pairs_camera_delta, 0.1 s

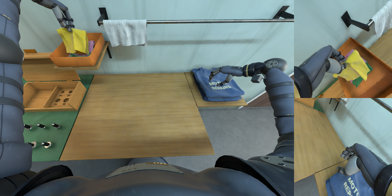R 419 -101 604, -18 48 86, -69 -68 24, 36, tips 15 21 125, 21 72 126, 4 72 125, -12 73 122, -28 75 110. L -407 -365 517, 0 61 79, -17 78 -60, 1, tips 16 -42 123, 20 -58 126, 4 -56 125, -13 -52 122, -28 -53 109. Base. Head -3 54. Camera 1455, 0 -58 -81

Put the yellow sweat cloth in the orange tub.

R: position x=+0 y=+0 z=+0 grip=+1 thumb thumb_x=+0 thumb_y=+0 thumb_z=+0 little little_x=+0 little_y=+0 little_z=+0 | L: position x=+0 y=-6 z=+13 rotation rx=+2.0 ry=-0.9 rz=-1.2 grip=-1 thumb thumb_x=+2 thumb_y=-13 thumb_z=-5 index index_x=+0 index_y=+11 index_z=-4 middle middle_x=+0 middle_y=+3 middle_z=-1 ring ring_x=+0 ring_y=+1 ring_z=+0 little little_x=+0 little_y=-1 little_z=+0 | base forward=+0 left=+0 turn_left=+0.0 | head pan=+0.1 tilt=+0.0
